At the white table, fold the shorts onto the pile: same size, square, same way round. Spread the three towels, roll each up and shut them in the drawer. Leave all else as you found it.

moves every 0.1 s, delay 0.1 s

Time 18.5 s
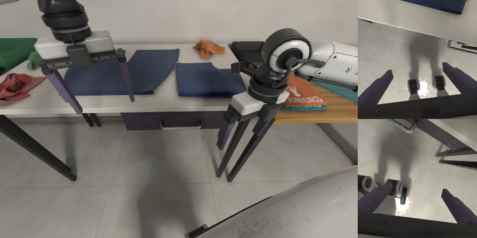C546 R547594314500600500592500539128e619537294 L450568324500600500592500539128e410511262 E477546

hold
E510499
E534496
E568492
E598489
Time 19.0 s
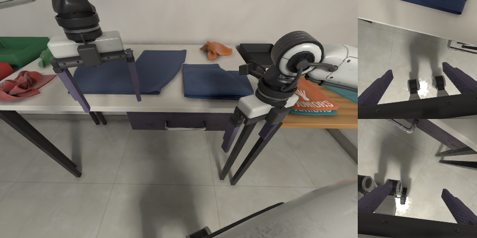C545 R557594308500600500596500527128e626538280 L462569330500600500596500527128e414511272 E484545

E617486
E619486
E603488
E571492
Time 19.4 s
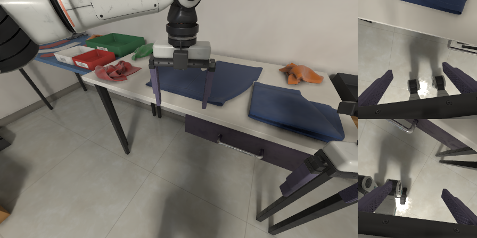C542 R586596275500600500599500484128e637539221 L509570336500600500599500484128e442512304 E509543

hold
hold
hold
hold
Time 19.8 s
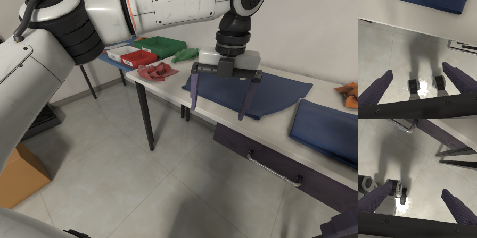C541 R594596259500600500594500466128e633539196 L529570332500600500594500466128e457513313 E520541

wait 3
E492510
E474535
E452566
E435589
